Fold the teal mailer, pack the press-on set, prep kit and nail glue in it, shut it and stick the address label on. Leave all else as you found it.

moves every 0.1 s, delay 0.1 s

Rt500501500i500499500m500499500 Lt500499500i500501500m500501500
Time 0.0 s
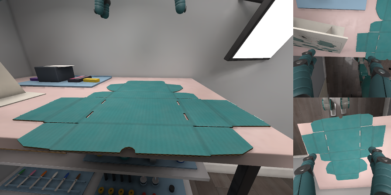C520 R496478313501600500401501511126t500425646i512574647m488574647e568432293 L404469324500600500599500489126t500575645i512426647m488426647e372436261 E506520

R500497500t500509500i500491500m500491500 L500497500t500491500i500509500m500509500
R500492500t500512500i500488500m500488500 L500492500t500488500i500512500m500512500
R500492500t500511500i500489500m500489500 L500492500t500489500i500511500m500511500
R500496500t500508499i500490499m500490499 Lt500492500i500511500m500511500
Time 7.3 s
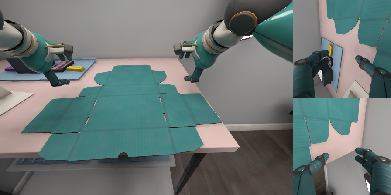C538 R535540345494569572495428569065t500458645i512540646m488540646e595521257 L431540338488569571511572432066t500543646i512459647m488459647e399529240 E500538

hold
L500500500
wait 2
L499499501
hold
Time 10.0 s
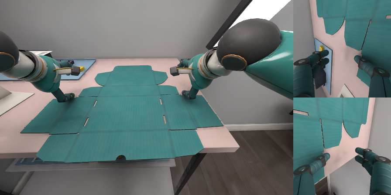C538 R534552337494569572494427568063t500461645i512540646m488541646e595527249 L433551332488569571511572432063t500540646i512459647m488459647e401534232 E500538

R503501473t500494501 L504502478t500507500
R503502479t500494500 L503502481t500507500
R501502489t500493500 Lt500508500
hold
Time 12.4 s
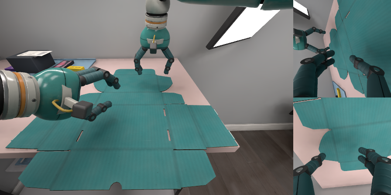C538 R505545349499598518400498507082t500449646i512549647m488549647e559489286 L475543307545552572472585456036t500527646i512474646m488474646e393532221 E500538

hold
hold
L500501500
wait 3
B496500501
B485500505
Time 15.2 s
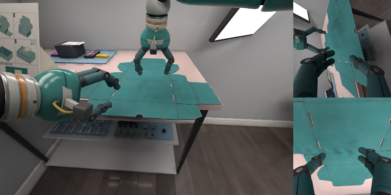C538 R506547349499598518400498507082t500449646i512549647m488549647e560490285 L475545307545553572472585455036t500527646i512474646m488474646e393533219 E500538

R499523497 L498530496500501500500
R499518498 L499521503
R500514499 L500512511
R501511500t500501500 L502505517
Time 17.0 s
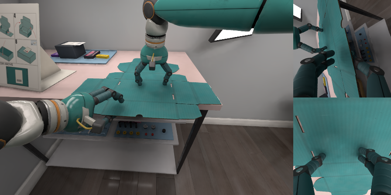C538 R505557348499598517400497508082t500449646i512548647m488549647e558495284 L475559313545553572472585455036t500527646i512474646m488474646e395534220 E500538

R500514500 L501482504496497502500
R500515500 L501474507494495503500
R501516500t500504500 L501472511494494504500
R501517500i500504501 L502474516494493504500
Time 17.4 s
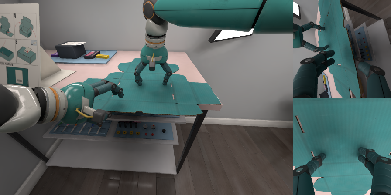C538 R505557348499598518400497508082t500449646i512548647m488549647e558495284 L475553314541558571471582450039t500530646i512474646m488474646e396534225 E500538

L502476521493493504500t500495499
L502480525493494504500t500492498
Ri500504501 L502485528493494503500t500490498
L502491530493493503500t500488497
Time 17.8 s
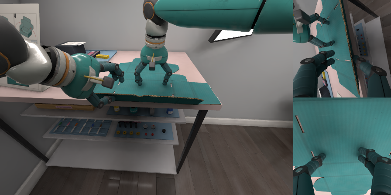C538 R505557348499598518400497508082t500449645i512549646m488549647e558495284 L476544321531567568472574439044t500535647i512474646m488474646e403532239 E500538

Rt500504500 L502496532493493503500t500487497
L502501531494494503500t500487497
Rt500504501 L501506530494494503500t500488497
L500508524495495502500t500490498
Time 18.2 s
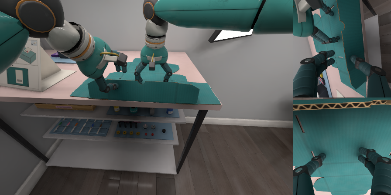C538 R505557348499598518400497509082t500450645i512549646m488549647e558495284 L477542332522575562475566429038t500529645i512474646m488474646e411528252 E500538

L500507515e505494510
L499502499501501500500t500497500
Rt500504501 L497496483504504499500t500499500
L497497475t500501501
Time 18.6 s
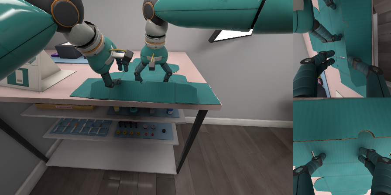C538 R505557348499598518400497509082t500450645i512549646m488549647e558495284 L477544336519578560477563426030t500521644i512474646m488474646e414526257 E500538

L497501476496498500500t500504502
L497506482488492502500t500505502
L498509487482488504500t500505501
L497511489479486505500t500504501
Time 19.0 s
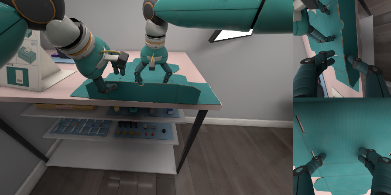C538 R505557348499598518400497509082t500450645i512549646m488549647e558495284 L476543326517581557479559422032t500523645i512474646m488474646e412528253 E500538

L497511489478486505500t500504501
L498509491483489504500t500502500
Ri500503502
L499502501498498500500
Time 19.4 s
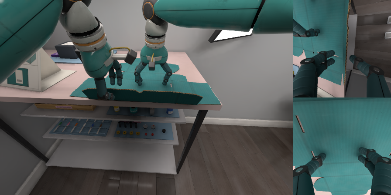C538 R505557348499598518400497509082t500450645i512549646m488549647e558495284 L475547320503595533492533406037t500528646i512474646m488474646e422527259 E500538

L499501502
hold
R500513499t500502501i500506501m500502500 Lt500495500i500505500m500505500
R500508499i500507501
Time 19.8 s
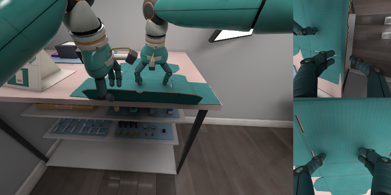C538 R505557348499598518400497509082t500450646i512549647m488549647e558495284 L475548319502595531494531405037t500528645i512474646m488474646e423526260 E500538

R500501499500500499500t500501501m500502500 Lt500495500
R499493499500500500500 Lt500495500i500505500m500505500
R500482500t500499500i500505500 Lt500495500i500505500m500505500
R503471500501500501500t500498499i500498499 Lt500495500
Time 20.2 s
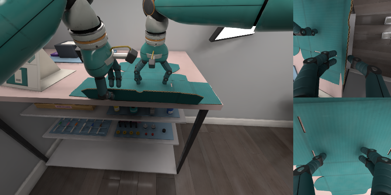C538 R505554347499598517400497509085t500451647i512555648m488550647e559495284 L475547319502595531493531405024t500521645i512480646m488480646e423526259 E500538

R511472499500499505500t500497499i500496499 Lt500495500i500505500m500505500
R525479500500498511500 Lt500495500i500505500m500505500
R538486502500498517500 Lt500495500
R547490502500497520500 Lt500495500i500505500m500505500
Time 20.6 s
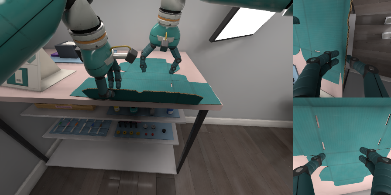C538 R512543348487597519401486507085t500448646i512551647m488551647e569492284 L475547319503595531493531405013t500515645i512485646m488485646e423526259 E500538

R550491502500497522500 Lt500495500i500505500m500505500
R550493503501497523500 Lt500495500i500505500m500505500
R550493503501497522500 Lt500495500i500505500m500505500
R550493503500497522500 Lt500495500i500505500m500505500
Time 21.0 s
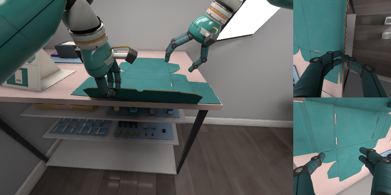C538 R533538349455587519411454503086t500448646i512551647m488551647e593498275 L475547319503595531493531405002t500510646i512491647m488490647e423526259 E500538

R538495503500498517500 Lt500499500i500505500m500501500
R518500501501499508500 Lt500492496i500505497m500506497
R503502500500500502500 Lt500484491i500511494m500511494
R499502500 Lt500478487i500515492m500515492
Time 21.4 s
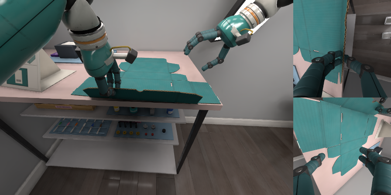C538 R545535350438576518422437500086t500448646i512551647m488551647e602500268 L475547319503595531493531405000t500509646i512493647m488492646e423526259 E500538

hold
Lt500480489m500515493
hold
R499503500 L500503498
R499504500
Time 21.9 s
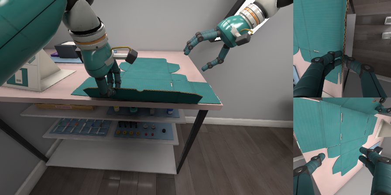C538 R545536350438577518422437501086t500448646i512551647m488551647e602501268 L475547319503595531493531405000t500507645i512493646m488493646e423526259 E500538

hold
L500502499
hold
hold
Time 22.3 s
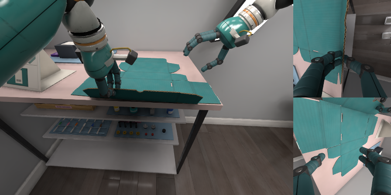C538 R545536350438577518422437501086t500448646i512551647m488551647e601501268 L475548319503595531493531405000t500507645i512493646m488493646e422527259 E500538

hold
R500506500t500508500i500492500m500492500 L500496495498500501500e496494505
R500512501500499500500t500512500i500489500m500488500 L501490490497499501500e492489510
R500514501i500489500m500488500 L501487489497499500500e491486511
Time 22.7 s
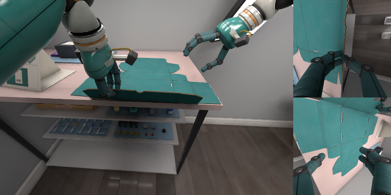C538 R545537350438577518422437501083t500449646i512550647m488549647e601501268 L475547318502595530493530405000t500507645i512493646m488493646e422526259 E500538

R501514501t500507500i500488500m500488500 L500487488496499500500e491487510
R501513501t500504500i500488500m500488500 L500486488496499500500e493486511
R500515501t500506500i500489500m500490500 L500487488496499500500e492486511
R500514502t500511500i500495500m500495500 L500487489496499500500e491482512
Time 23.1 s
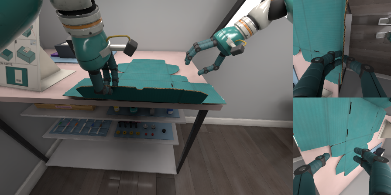C538 R545543351438577517422437500057t500460646i512535647m488534647e600503268 L475541313501597526495526404000t500507645i512493646m488493646e418520264 E500538

R500513502t500501500m500499500 L499487489496499500500e489479512
R500513501500499500500t500506499i500494499m500494499 L499487489496499500500e489478512
R500513500t500504500i500498500m500498500 L500488489496499500500e492481511
R500508501t500509499i500495499m500495499 L501492493e496488507
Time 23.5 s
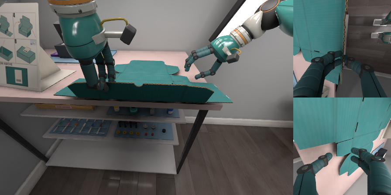C538 R545549351438577517422437500045t500466646i512529647m488529647e598505268 L475536308501598521496521402000t500507645i512493646m488493646e413512269 E500538

Rt500502500i500501500m500501500
R500500500i500501500 L500500499499500500500
hold
R499501500
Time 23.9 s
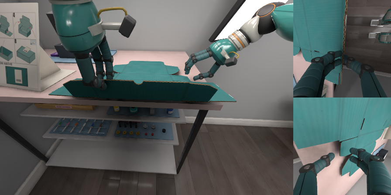C538 R545551352438576517422437499038t500472645i512527646m488526646e597505268 L475533306500598519496519402000t500507645i512493646m488493646e412508271 E500538

R493504500
R486508499
R482508499 Li500516492
R481505500 L500501500
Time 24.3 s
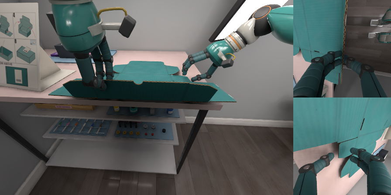C538 R542552351438576517422437499039t500471645i512528646m488527646e596506269 L475533306500598518496518402000t500507645i512493646m488493646e412508271 E500538

R480502501 L500505500501500500500e496499498
R481500501 L500510499503500500500e492499497
R488500501 L499518497505500500500e487499494
R495501500 L499525496506500499500e484500492
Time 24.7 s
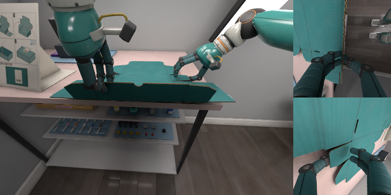C538 R534553352438577517422437499040t500471645i512528646m488527646e592507270 L475536306500598520496520402000t500507645i512493646m488493646e411508270 E500538

L499526496507500499500e484500492
R499500499 L499525496506501499500e488504491
Rt500501500 L500515497504501500500e494504493
L500506499e498502497
